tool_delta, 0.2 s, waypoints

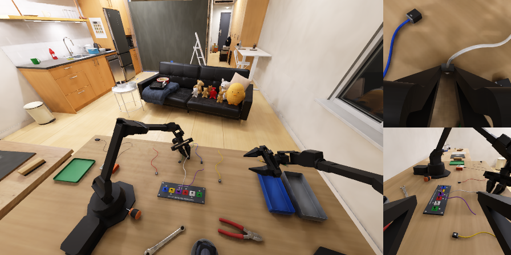R 259 486 357, -99 15 -2, -2 -2 100, 66. L -25 667 533, 39 75 -53, -80 -1 -60, 12. Camera 681, 0 62 78, 100 0 0

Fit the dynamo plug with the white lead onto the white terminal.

R500500500500500500500 L500500500500500500495
